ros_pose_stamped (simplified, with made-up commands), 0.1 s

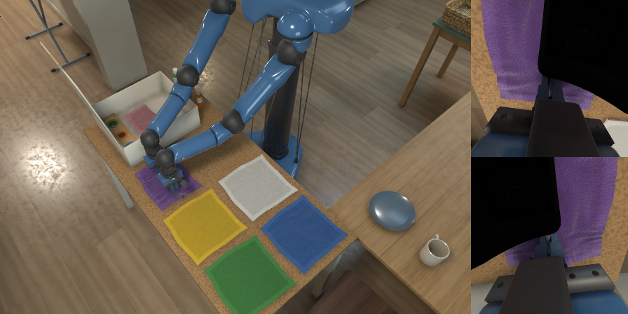R 664 28 16, 0 0 -100, 100 -3 0, 9. L 669 150 16, 0 0 -100, -100 4 0, 8. Base. Camera 979 1005 1408, -36 -47 -81, -77 63 -2
right_pose: {position: {x: 0.6641, y: 0.0282, z: 0.0162}, orientation: {x: -0.719, y: -0.695, z: -0.002, w: 0.001}}
right_gripper: {position: 0.0094}
left_pose: {position: {x: 0.6689, y: 0.1499, z: 0.0160}, orientation: {x: -0.691, y: 0.723, z: 0.001, w: 0.002}}
left_gripper: {position: 0.0084}
base: {forward: 0.0000, left: 0.0000, turn_left: 0.000}

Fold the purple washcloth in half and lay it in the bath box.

right_pose: {position: {x: 0.6634, y: 0.0272, z: 0.0137}, orientation: {x: -0.720, y: -0.694, z: 0.000, w: 0.001}}
right_gripper: {position: 0.0087}
left_pose: {position: {x: 0.6690, y: 0.1509, z: 0.0136}, orientation: {x: -0.692, y: 0.722, z: 0.002, w: 0.002}}
left_gripper: {position: 0.0077}
base: {forward: 0.0000, left: -0.0001, turn_left: 0.000}
